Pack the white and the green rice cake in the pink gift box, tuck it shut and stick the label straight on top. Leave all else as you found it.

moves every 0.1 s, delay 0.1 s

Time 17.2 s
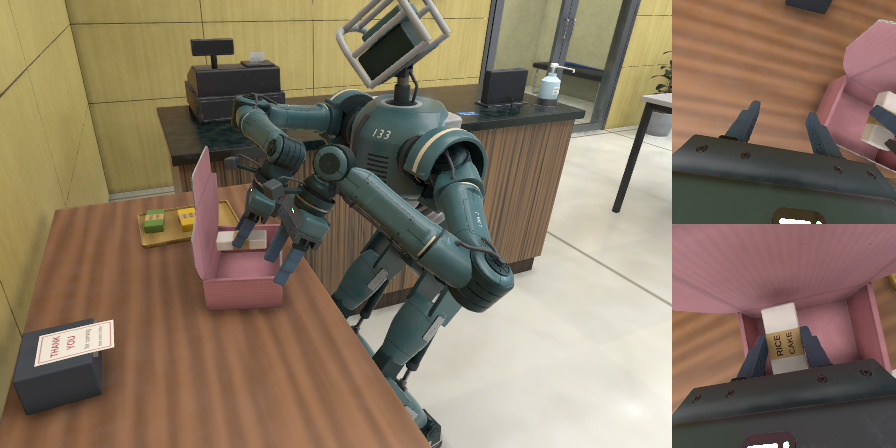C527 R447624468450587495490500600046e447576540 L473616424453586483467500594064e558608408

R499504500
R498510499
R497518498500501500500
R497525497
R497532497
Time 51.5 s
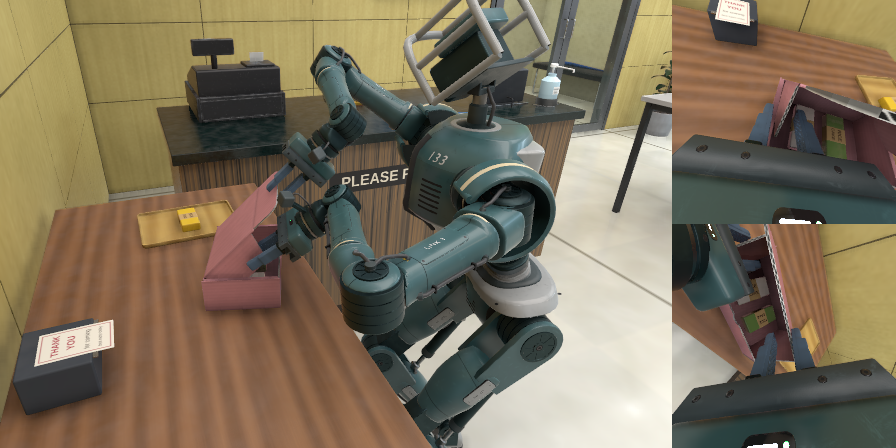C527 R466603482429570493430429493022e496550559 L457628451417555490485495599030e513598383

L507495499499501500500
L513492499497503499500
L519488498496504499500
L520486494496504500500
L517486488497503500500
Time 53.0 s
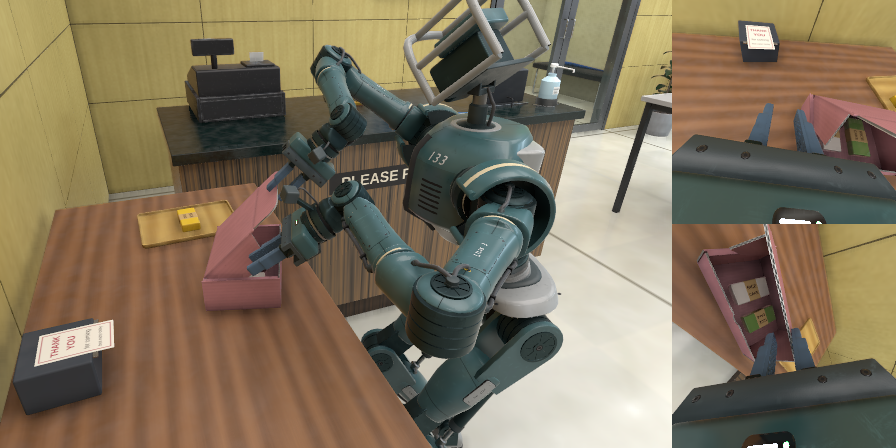C527 R466603482429570493430429493022e496550559 L462618431417555492492502600030e533591365

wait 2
L498501499500500498500
L495502498500500496500
L491503495501500492500
L488504493502499489500
L485504491502499485500
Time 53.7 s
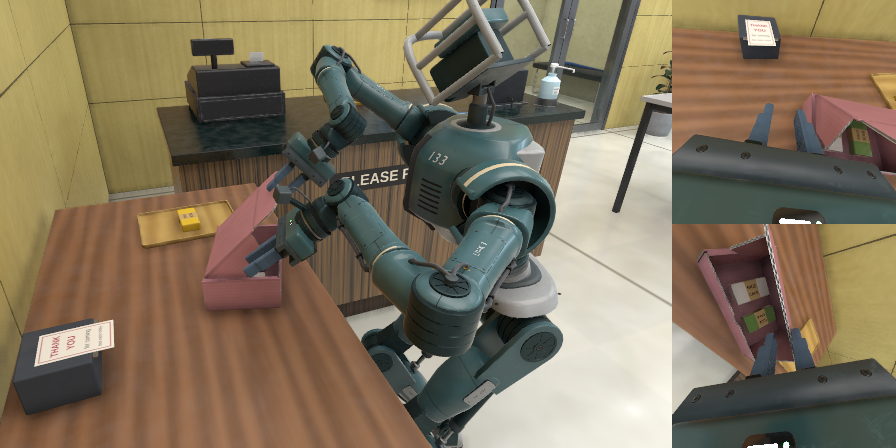C527 R466603482429570493430429493022e496550559 L459619429422562493492502600030e532590366

L482505491502500483500
L479505496502500483500
L476506501502499482540
L471506508502499482540
L468506515502500483540
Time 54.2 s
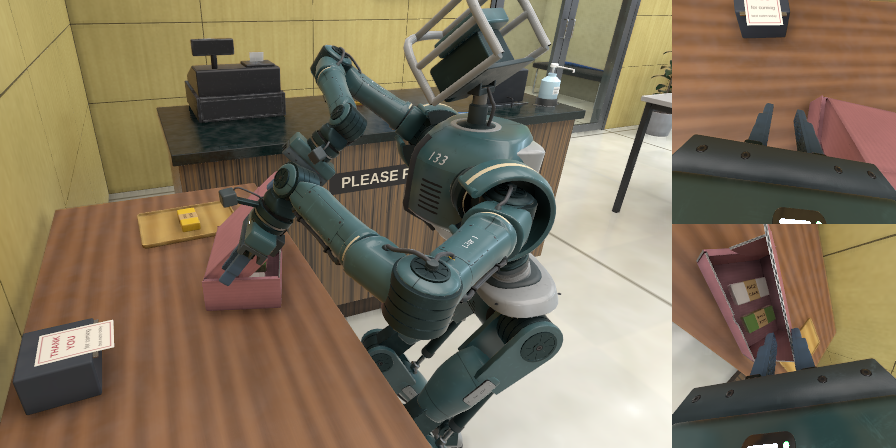C527 R466603482429570493430429493022e496550559 L447622427446584495491500600037e521587374

R502503500 L466506520501500483540
R506506500500501501500 L467507522501500484540
R510512499 L472509526501500486540
R513517499500500502500 L478512530501500488538
R516522500500500503500 L484515537500500490500
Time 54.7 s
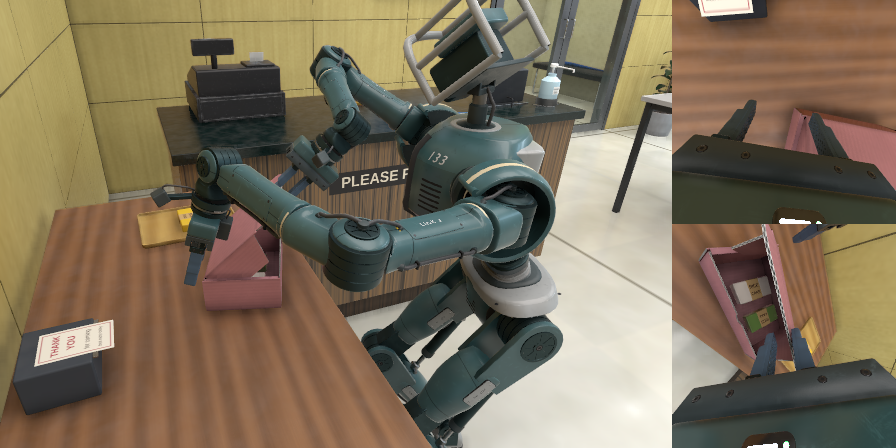C527 R469607482428569494431428494022e495550556 L431626439474596498492500600083e502585398

R517525500500500504500 L489518543500499493500
R515527500499500504500e495505482 L492519544501499494500
R514529501499500505500 L494520542501500495500
R512530501500500505500 L497521535500500496500
R510531501500499504500 L500521526500500497500
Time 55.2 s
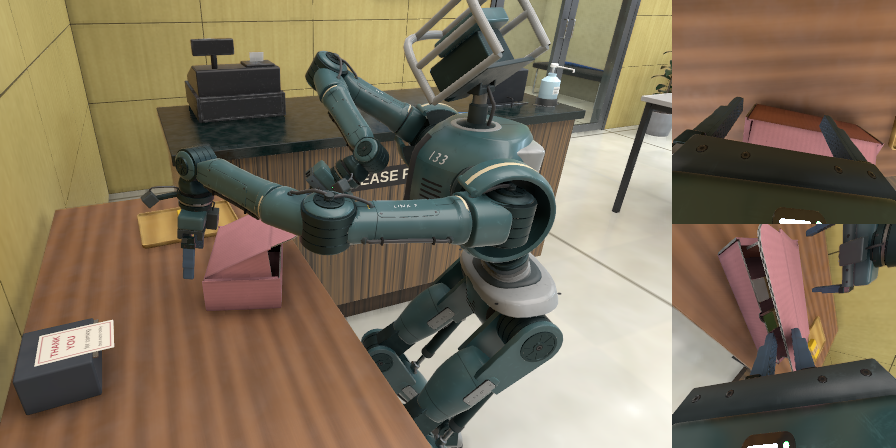C527 R477621482422562494438422495022e492554546 L426636462487599499491500600108e495589424

R507530500500499504500 L502517514
R505529500500500504500 L504513506
R503526500499500504500 L504508502500500500500
R500523500499500504500 L503503500
R498520500500500504500 L502501500
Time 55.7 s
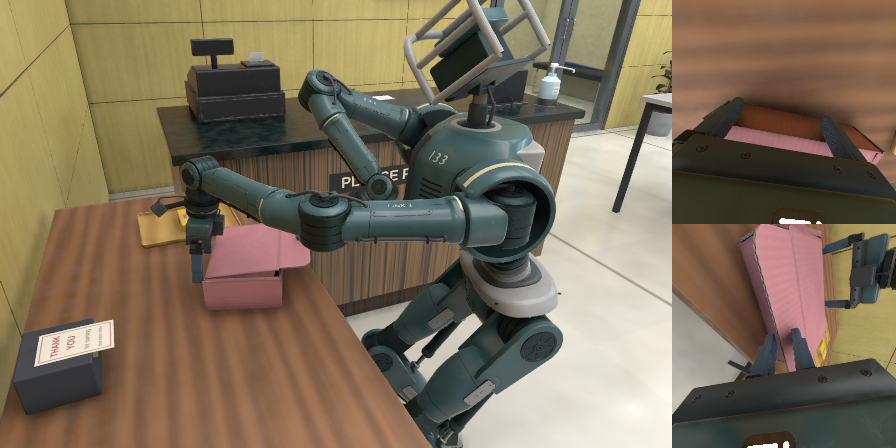C527 R480636483417556493444417495022e489564535 L427643467489599499491500600108e495592426

R495517500500500504500
R493515500500500503500
R493514500500500502500
R494510500
R495507500
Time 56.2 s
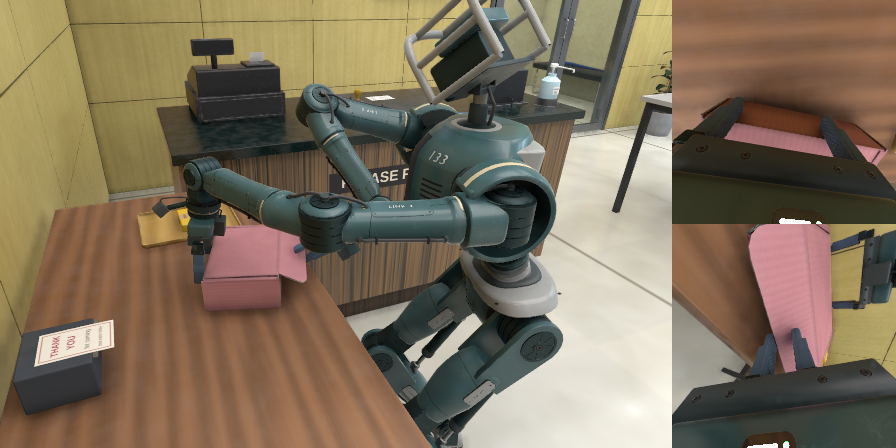C527 R478643482413549492451413496023e488569531 L428643467489599499491500600108e495592426

R496506500
R497505500
R497501500
R497497500
R495489500e503487508
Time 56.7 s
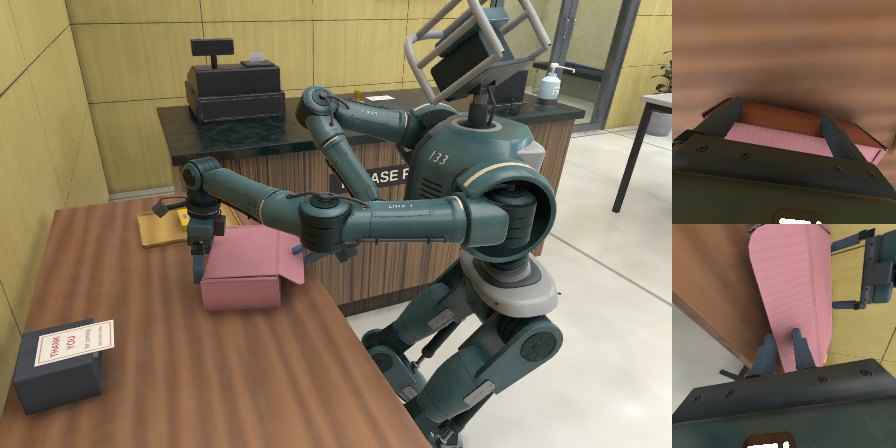C527 R477644482413549492451413496023e488569531 L428643467489599499491500600108e495592426

R494480500
R491473499
R488471499
R485471499
R482474499
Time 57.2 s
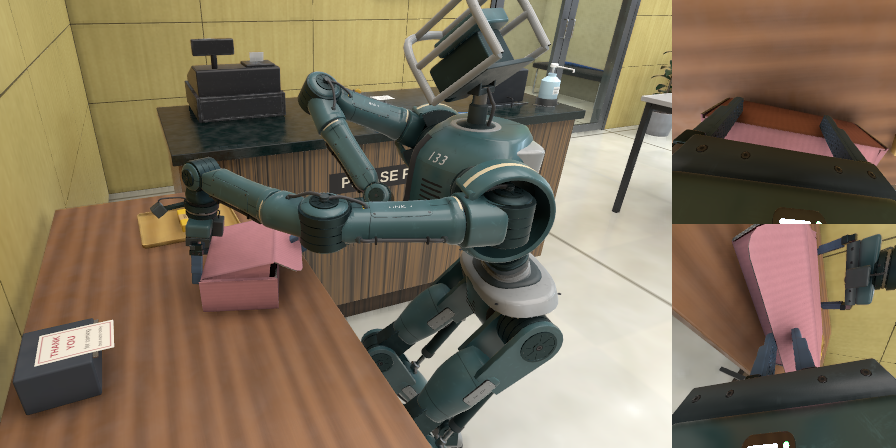C527 R475632482414551492450414495022e490559538 L427643467489599499490500600108e495592426

R479479498500501499500
R479484498
R482491499500501498500
R487497500501501497500
R491500500501501497500
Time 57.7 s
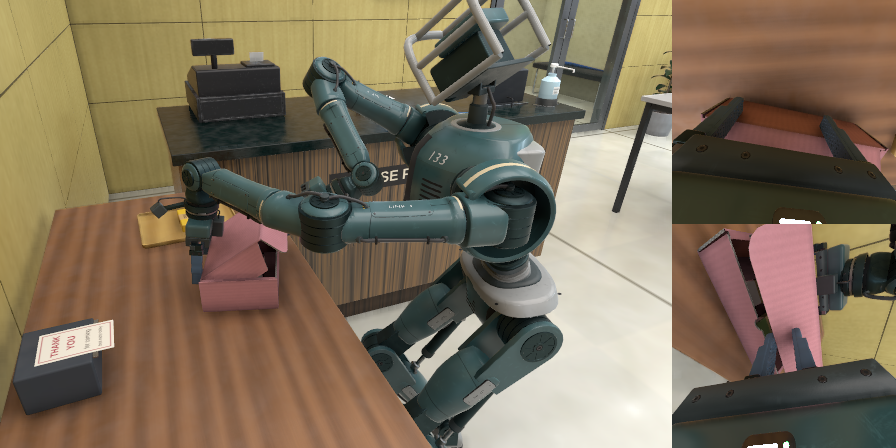C527 R468623481414551492449414495024e492555545 L427643467488599499490500600108e495592426

hold
hold
hold
hold
R495504500500501498509
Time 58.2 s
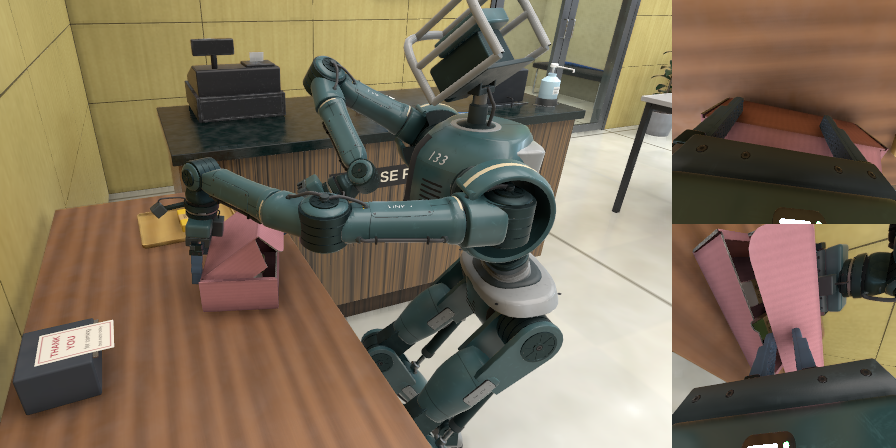C527 R468623481415552492448414495024e492555545 L427643467488599499490500600108e495592426

R495507500
R494510500501501497500
R495510500501500496500
R495511500500500495500
R495512500500500495500
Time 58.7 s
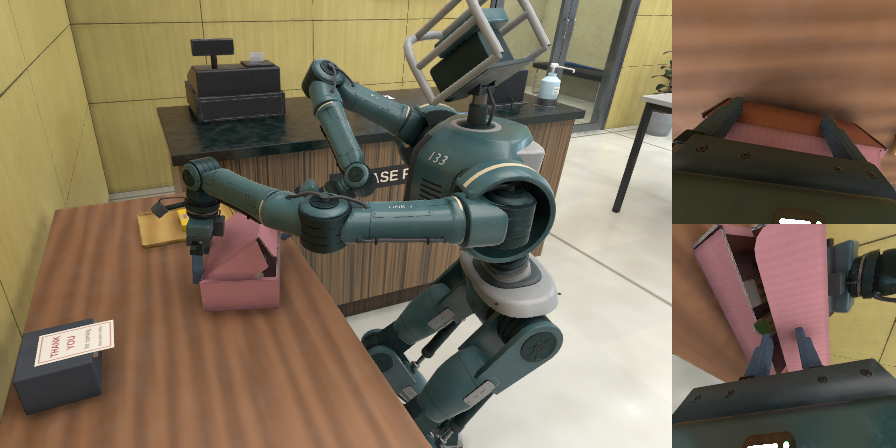C527 R466627481417555493445416495033e491557545 L427643467489599499491500600108e495592426

R496510500
R497507500501500497500
hold
hold
R498500500
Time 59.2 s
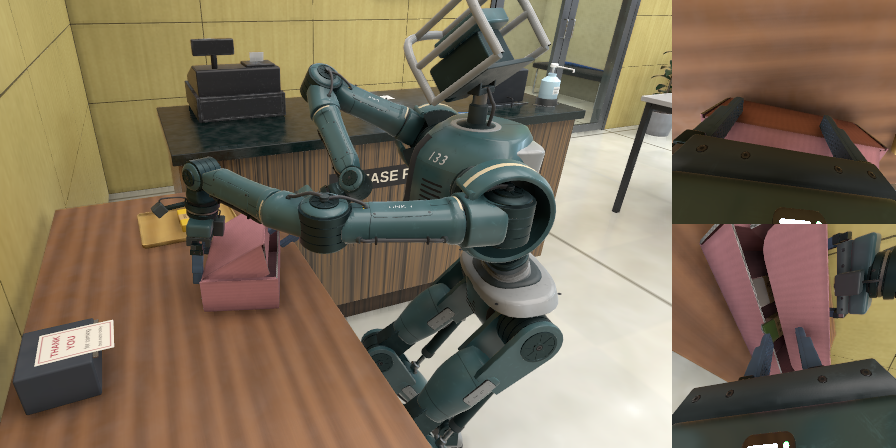C527 R466630481419559493442419494033e490559546 L427643467489599499491500600108e495592426

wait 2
R499502500
R501504500500501498500e500499498
R503508501
R504510501500500497500
R505513501500500496500
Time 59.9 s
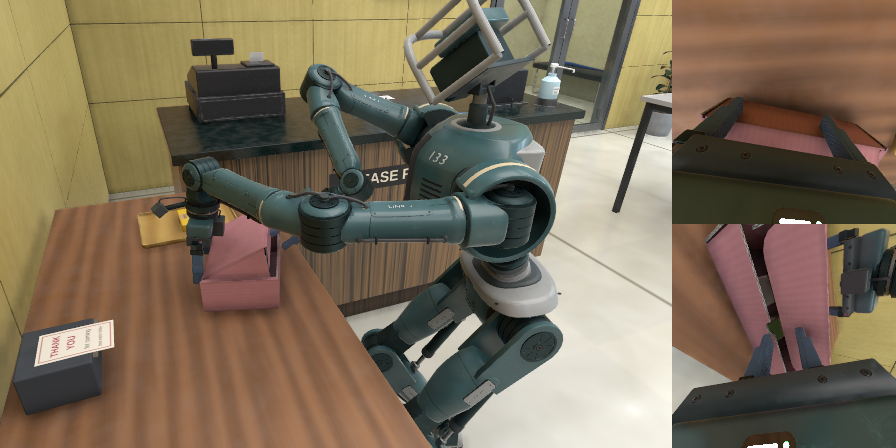C527 R467633481421560494440420495033e490560544 L427643467489599499491500600108e495592426

R504513500500500496500
R503510500500500497500
R502506500500500497500
R500503500
R499501500
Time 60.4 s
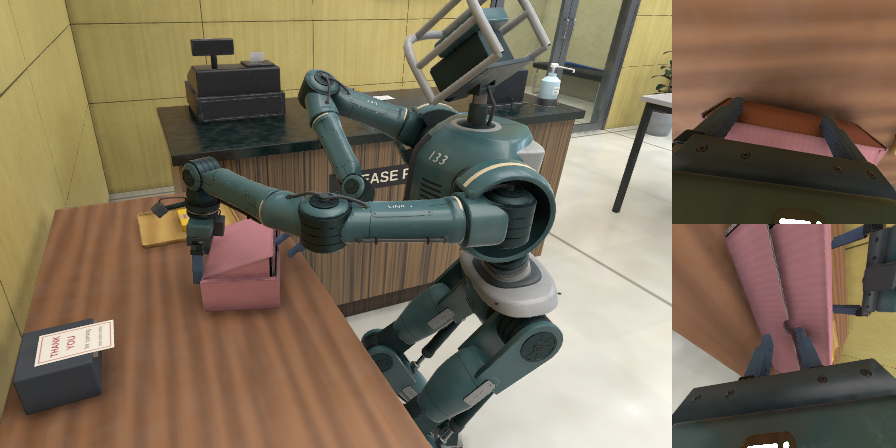C527 R469638482424564494436423495033e488562544 L427643467489599499491500600108e495592426

hold
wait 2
R500499500
R503498500
R507496500
R510493501500500500468
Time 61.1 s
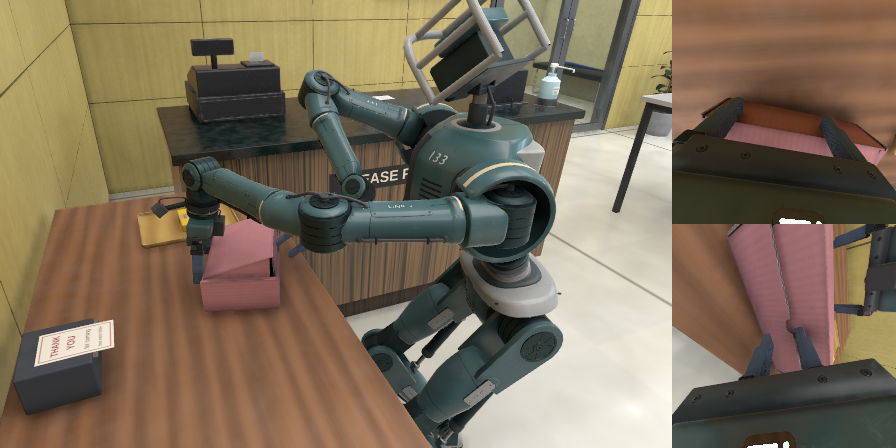C527 R471638482424565494436424495033e489562544 L427643467489599499491500600108e495592426

R512485501
R510477501 L500500500
R503467500 L498497500
R494462499e512477515 L497492500
R485464499501500497500 L497483500
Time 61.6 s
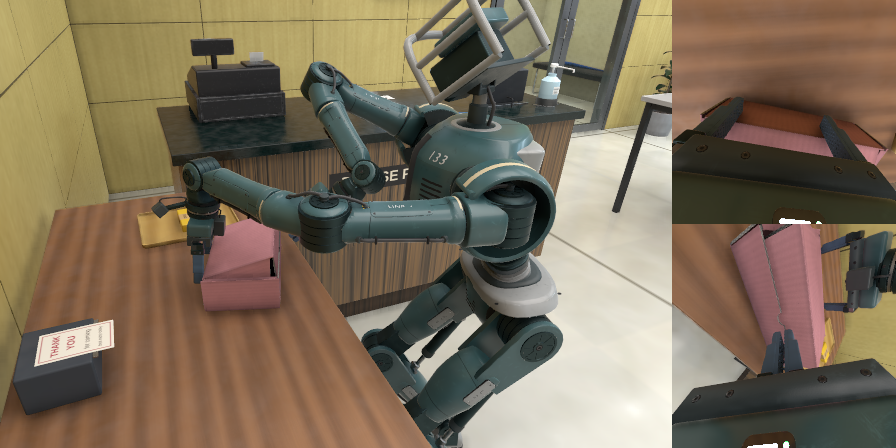C527 R474626482424565494436424495000e492554548 L427642467490599499491500600108e495591426

R478472498501500493500 L497477498500502501497
R471485497501500489500 L497476494498504503496
R467497497501500487500 L496480489497506506500
R472508498501500487500 L496487485495509509497
R481516499501500490500 L495494481494511510500
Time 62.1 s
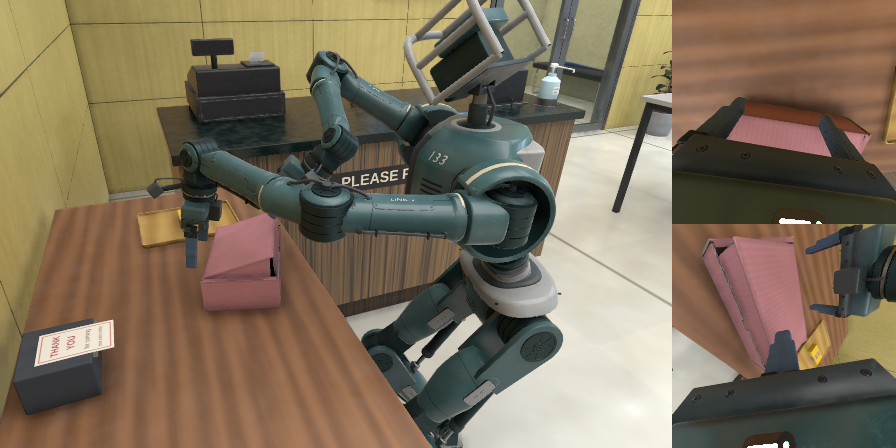C527 R460616481436577495423436494000e493555556 L425632464483598497498503600101e496585421

R493522499500500494500 L495498479494512511497
R502526500500500497500 L495499479494513512500
R506527500 L495499480493513512497
R506525500 L494499481493512512500
R504523500 L494499481494512511497
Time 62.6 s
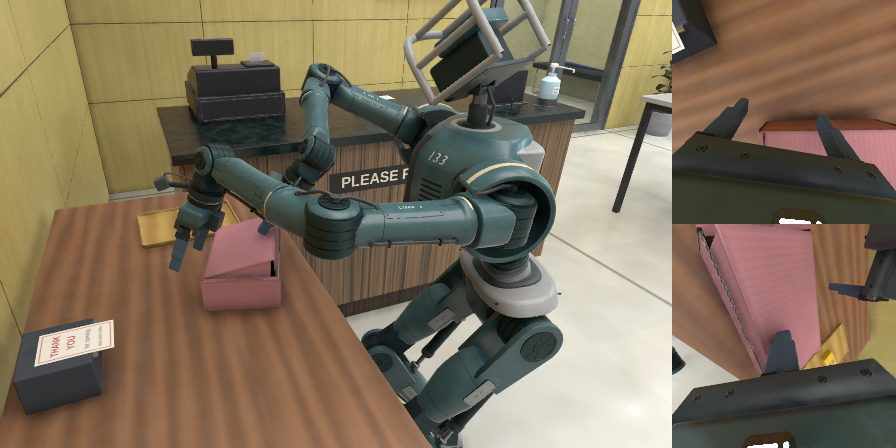C527 R459629481443582496418443493000e489562554 L423630453461592491519518596095e499585406

R503517500e498505496 L495499480494513511500
R502511500 L495499481494513512497
R501505500 L495498481493513512500
R501500500 L495498480493513512497e513499476
R500495500 L495498481494512512500
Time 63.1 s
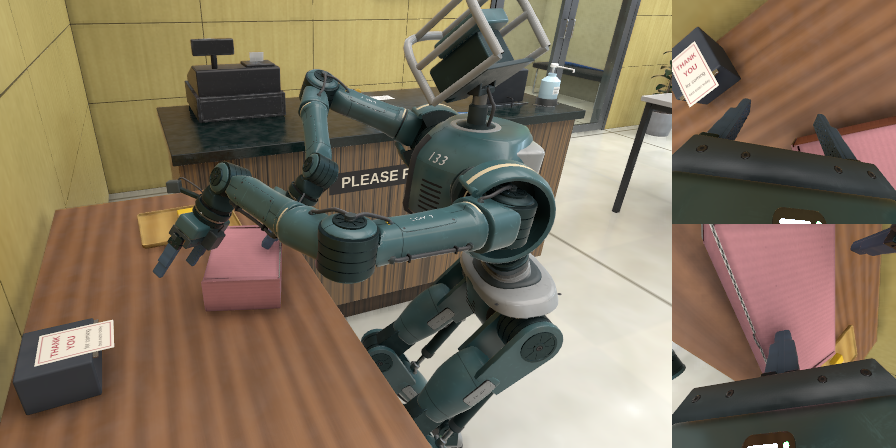C527 R460635481443582495419442493000e489564553 L420629443440580493536535586086e506586392

R500488501499500499500 L495498481494512512497
R498483502498501499500 L495498481494513512500
R497483504496503497500 L496498482494513512497
R495483507493505495500 L496498482493512512500
R493486509490506493500 L496498482493512511497
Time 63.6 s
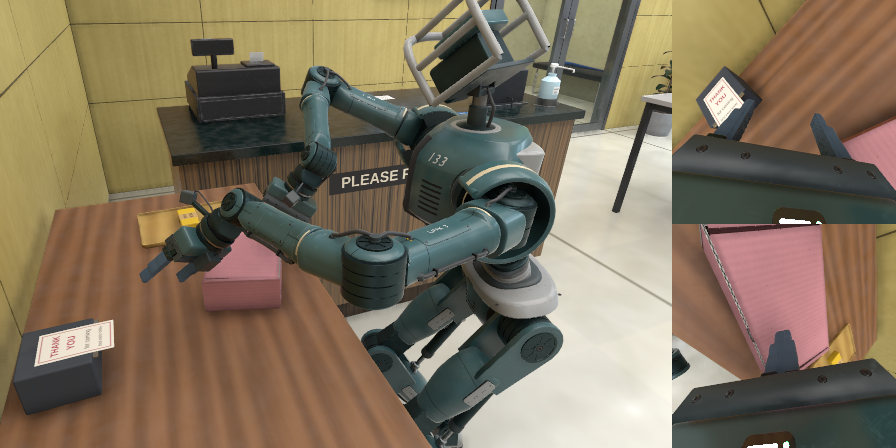C527 R459628482445584493416445498000e490561559 L418628433423563501545554571080e515589380

R491490510488507491500 L496497482494513511500
R490491510487508490500 L496497482494513512497
R490491511487508491500 L496498482494513512500
R491492511487508491500 L496498483494512512497
R491491510487508491500e506506522 L497497482494512512500
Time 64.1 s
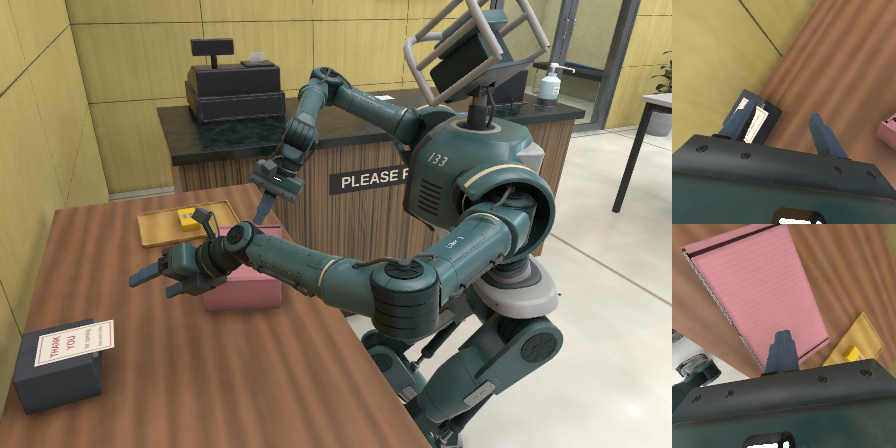C527 R454622488458588480410462521000e493566573 L416627423412546514546572552071e524592371

R491491510487508491500 L497497483494512512497
R491490510487508491500 L497498483493512512500
R491491510487508491500 L498499484493513512497
R490490510487508491500 L498498482494513512500e512509493
R491492509489507492500 L498498482494513512497
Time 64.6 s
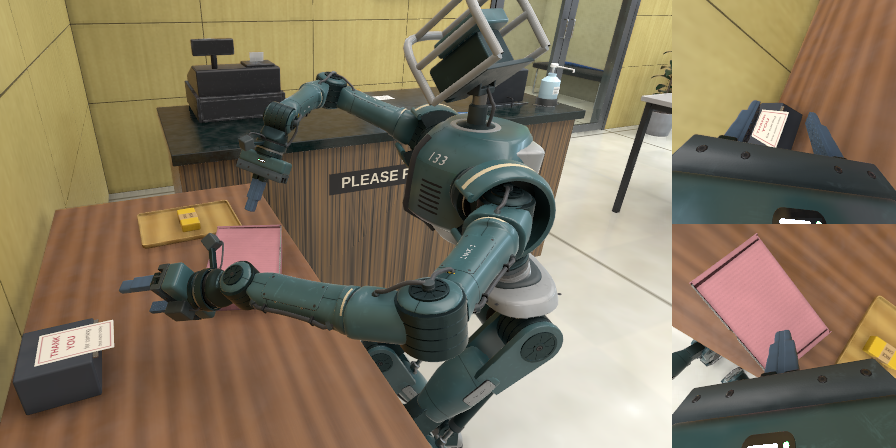C527 R449617493469588464410485541000e496571583 L415626414409529530538587532065e532596366

R493493507491505494500 L498497482494513512500
R495496505494504495500 L498496483493513512497e499490500
R497497503496503497500 L498497484494512512500e494487503
L498497486495511511497
L499498488495510509500
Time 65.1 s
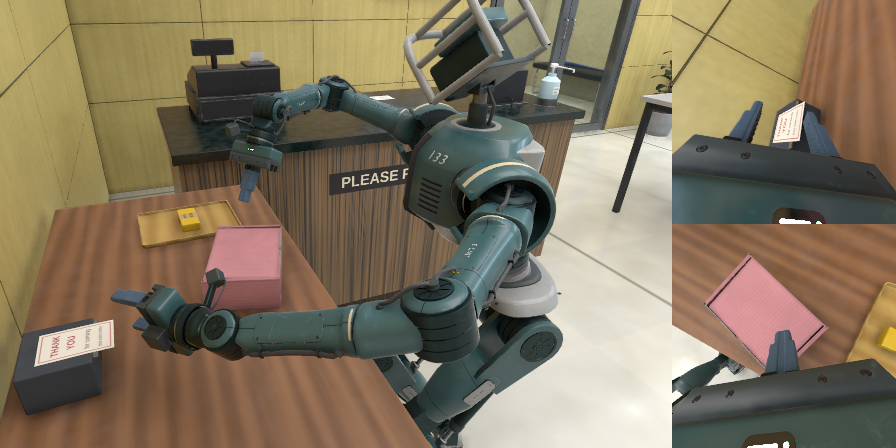C527 R446614496474585455413500550000e497573587 L414625404414514549523596513056e530592366

R500500500 L500499491496507506497
L500499495498504504500
L500500498499502502497
hold
L500500500500500500497
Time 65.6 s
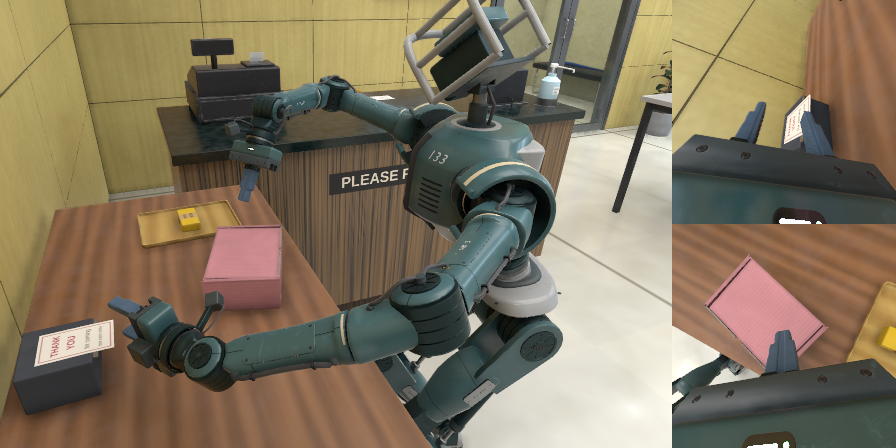C527 R446614496474585455413500550000e497573587 L414624401418509556516599506050e529593367

hold
L500500500500500499497
hold
L500500500500500500497
hold
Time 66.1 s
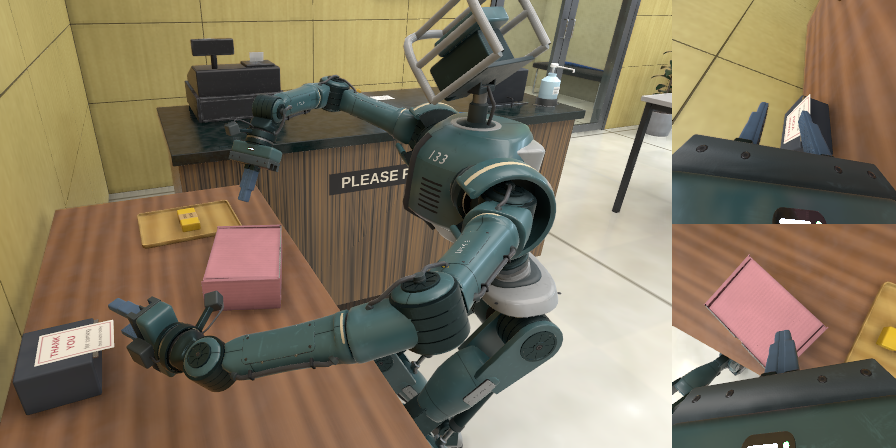C527 R446614496474585455413499550000e497573586 L414624401418510556516598506041e529592368

L500500500500500500497
hold
L500500500500500500497
hold
L500500500500500500497
